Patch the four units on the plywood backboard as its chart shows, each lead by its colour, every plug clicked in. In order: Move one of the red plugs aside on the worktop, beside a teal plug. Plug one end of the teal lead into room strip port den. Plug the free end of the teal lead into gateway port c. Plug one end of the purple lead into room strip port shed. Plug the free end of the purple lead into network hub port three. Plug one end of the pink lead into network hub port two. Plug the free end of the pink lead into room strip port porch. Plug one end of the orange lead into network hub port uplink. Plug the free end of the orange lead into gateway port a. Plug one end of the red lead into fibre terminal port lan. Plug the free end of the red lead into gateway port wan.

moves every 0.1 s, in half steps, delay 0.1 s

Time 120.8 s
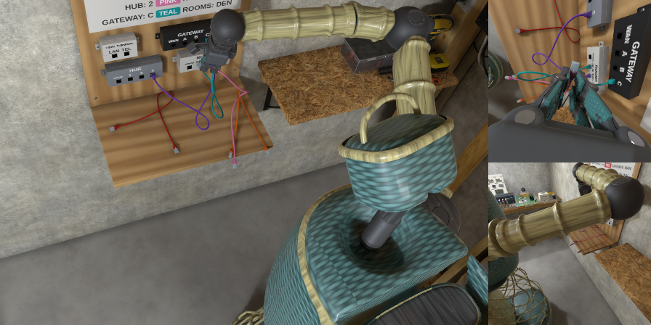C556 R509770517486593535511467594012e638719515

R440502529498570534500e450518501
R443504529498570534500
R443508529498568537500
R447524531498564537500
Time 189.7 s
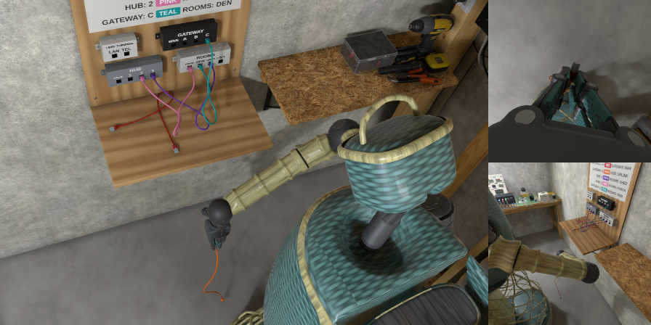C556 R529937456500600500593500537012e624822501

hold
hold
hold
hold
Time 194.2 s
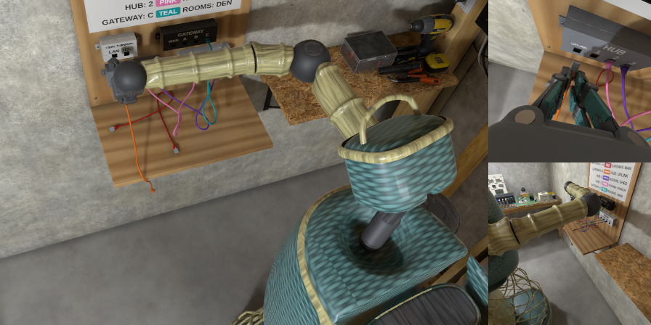C556 R448803511481585549593499536012e577746504

R493566522
R496554517504500502500
R497532508
hold
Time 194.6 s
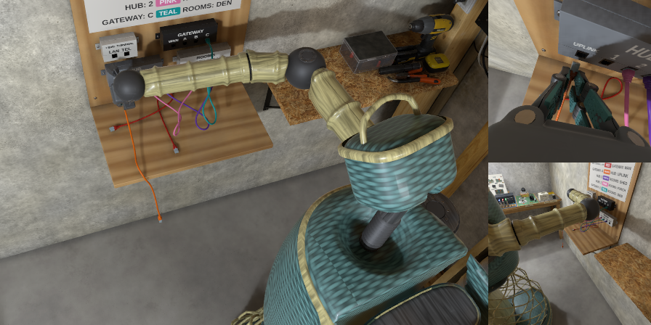C556 R445816517479583552593500537012e576753504

hold
R501498499
hold
hold
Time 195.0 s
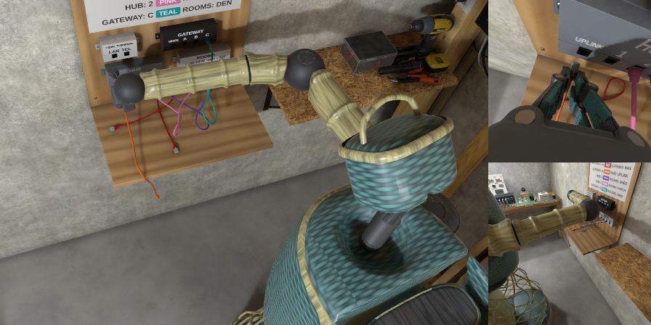C556 R445817517479582553593500537012e575753504

hold
hold
hold
hold
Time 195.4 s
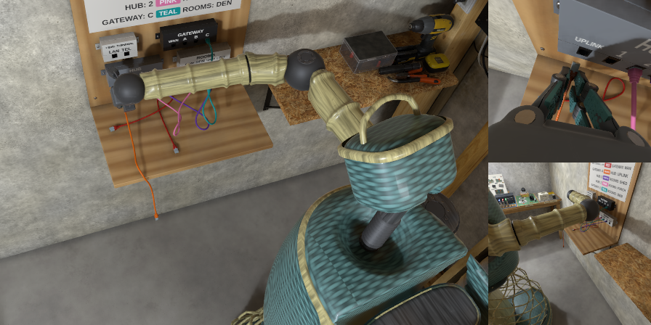C556 R445817517479582553593500537012e575753504

hold
hold
hold
hold
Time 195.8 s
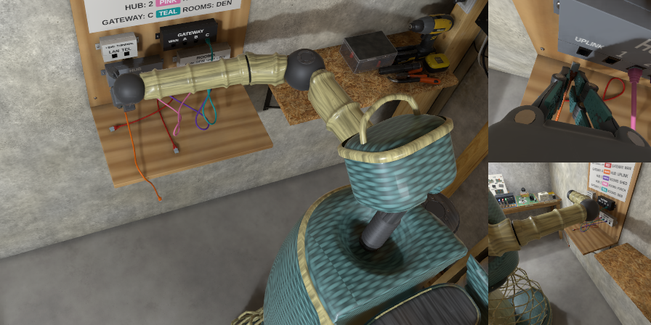C556 R445817517479582553593500537012e575753504

hold
hold
hold
hold
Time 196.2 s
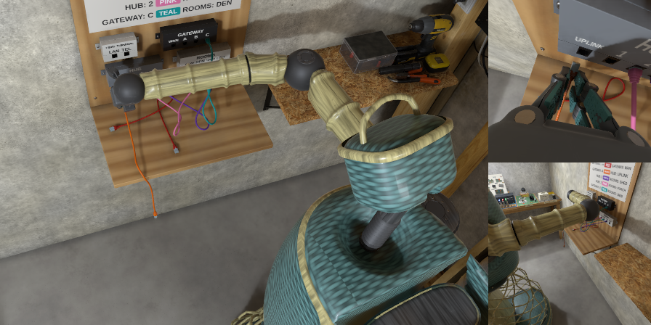C556 R445817517479582553593500537012e575753504

hold
hold
hold
hold
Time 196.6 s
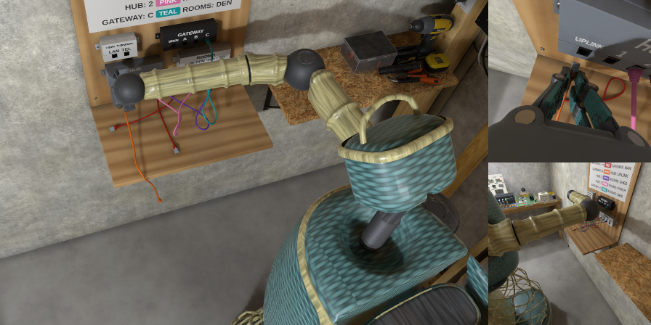C556 R445817517479582553593500537012e575753504

hold
R495496515501500501500e501510501
R491494526505500503500e500508500
R495494518517500507500
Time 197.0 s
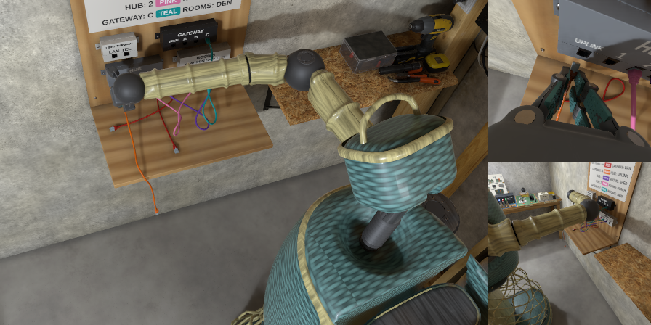C556 R445817518479582553593500537012e575754504

R498492504530500513500
R500494497539500516500
R502494496543500518500
R502492496547500520500
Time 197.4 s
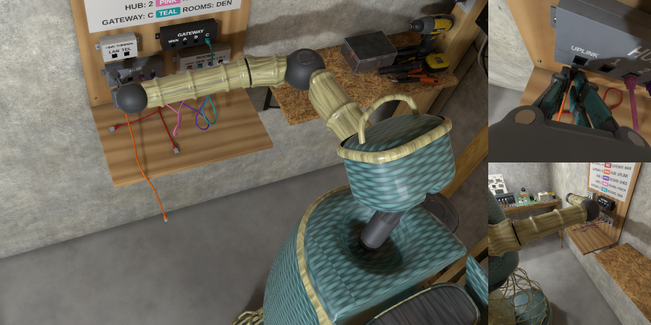C556 R444817521473569567593500537012e576753504

R502492496550500520500
R502490493547500520500
R502490493543500518500
R502488496539500516500
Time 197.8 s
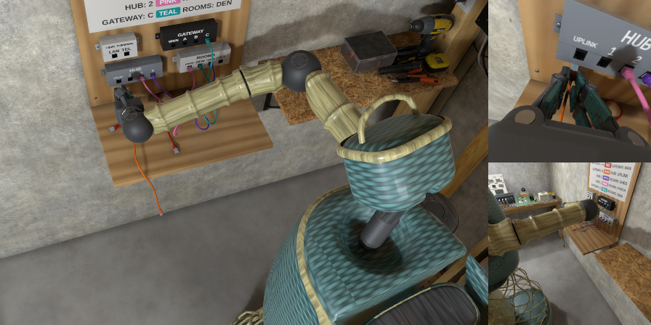C556 R444819521466539586593500537012e573754502

R500486497535500515500
R500484497532500515500
R500482497528500513500
R500482497518500508500
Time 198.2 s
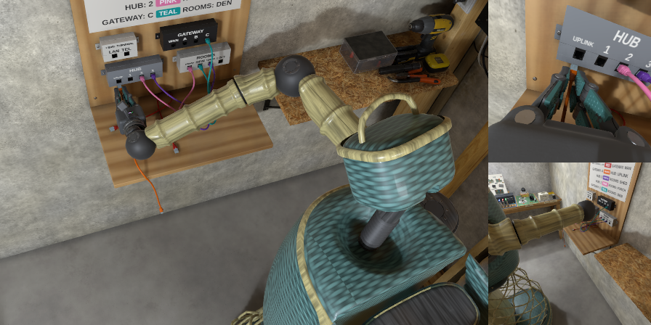C556 R444819521463515592593500537012e569757500

hold
R502490493
R503498489
R508504479
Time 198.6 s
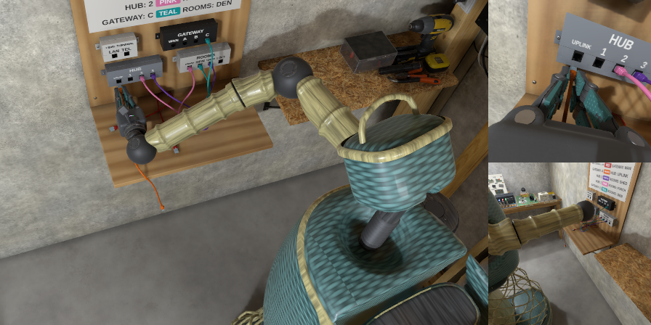C556 R444818521463508592593500537012e568758499

R510508472
R507508483
hold
hold
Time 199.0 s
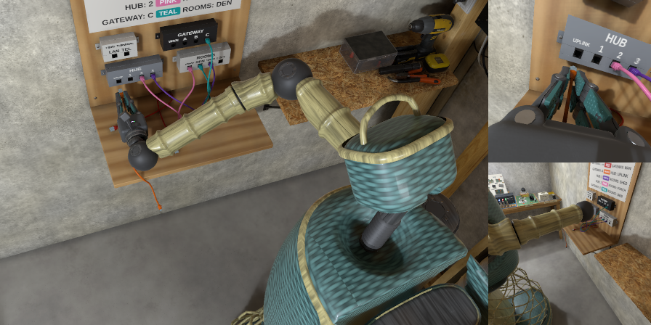C556 R445819517463506593593500537012e567759499

R501500499
hold
hold
hold
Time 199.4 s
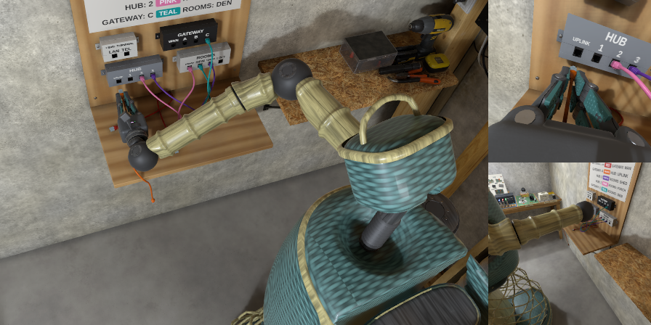C556 R446819517463506593593500537012e567759499

hold
hold
hold
hold
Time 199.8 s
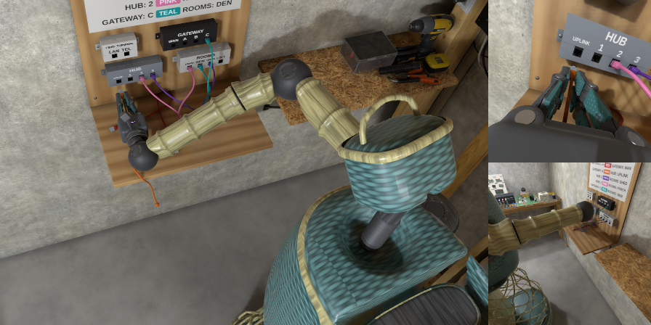C556 R446819517463506593593500537012e567759499

hold
hold
hold
hold
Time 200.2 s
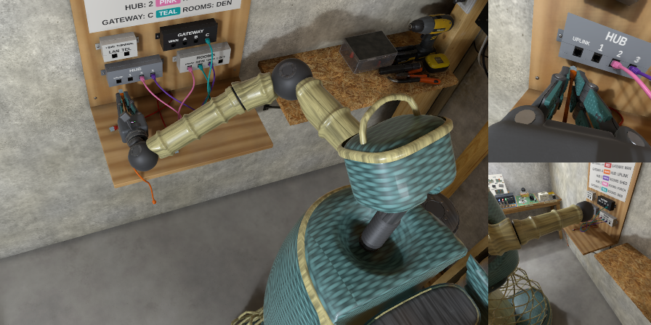C556 R446819517463506593593500537012e568759499

hold
hold
hold
hold
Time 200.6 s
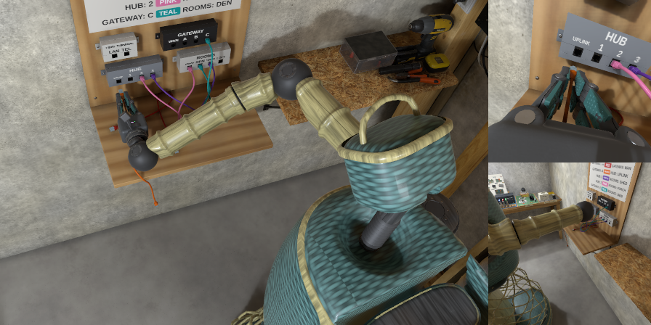C556 R446819517463506593593500537012e568759499

hold
hold
hold
hold
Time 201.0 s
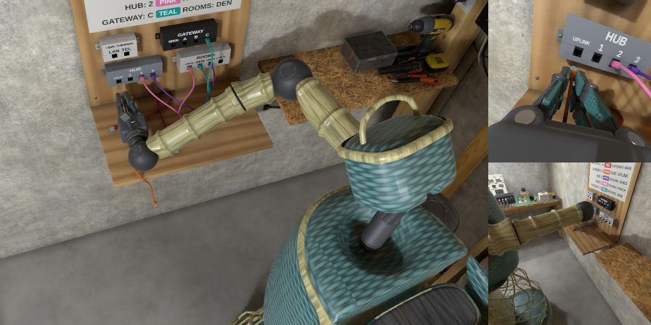C556 R446819517463506593593500537012e568759499

hold
hold
hold
hold
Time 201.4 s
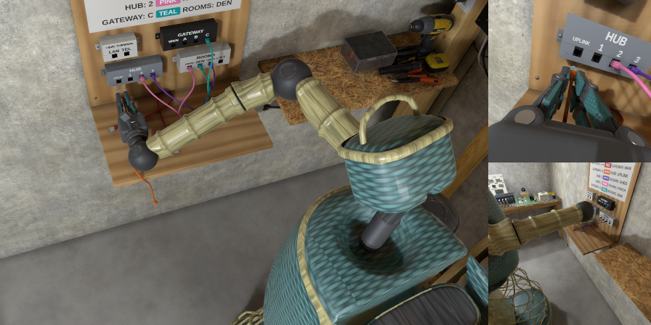C556 R446819517463506593593500537012e568759499

hold
hold
hold
hold
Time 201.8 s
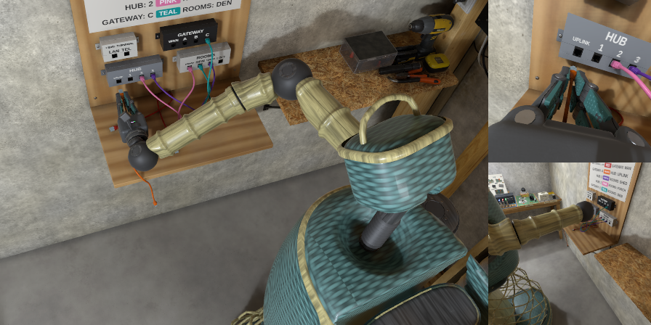C556 R446819517463506593593500537012e568759499

hold
hold
hold
Re511528506
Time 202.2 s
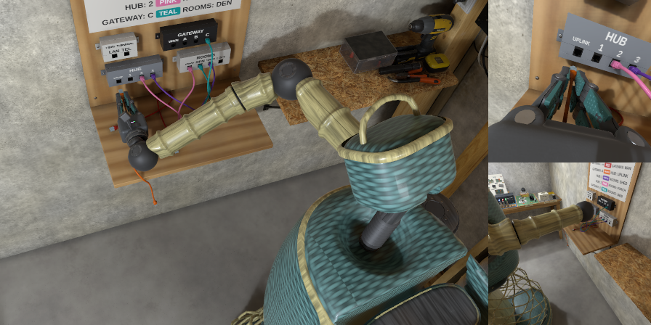C556 R446819517463506593593500537012e568759499

R500500500e525556513
Re526566511
Re526568509
R500500500503500500500e525570504
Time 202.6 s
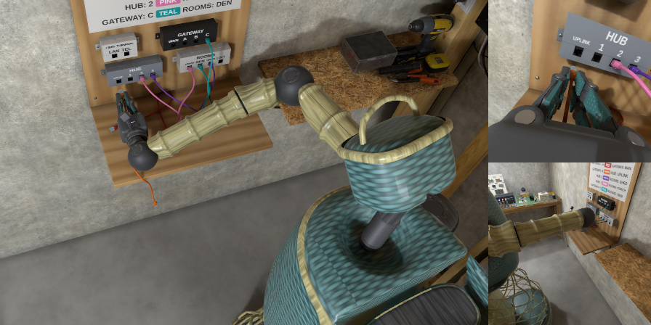C556 R446819517463507593593500537012e571768501

Re525570501
Re523568498
Re523568496
Re519568491
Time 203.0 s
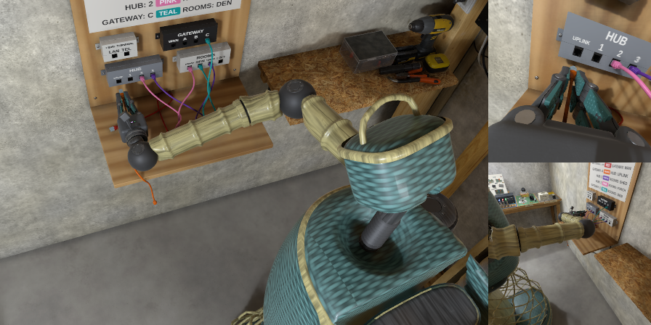C556 R445819517463507593593500537012e577783501

Re519568488
Re519568485
Re517568483
R501502499e514554485
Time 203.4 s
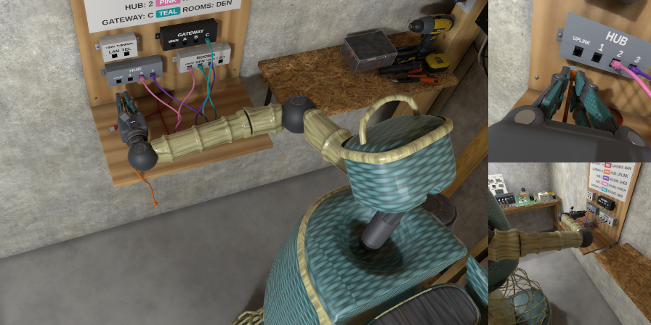C556 R445819517463507593593500537012e581798498

Re506526492
hold
hold
hold
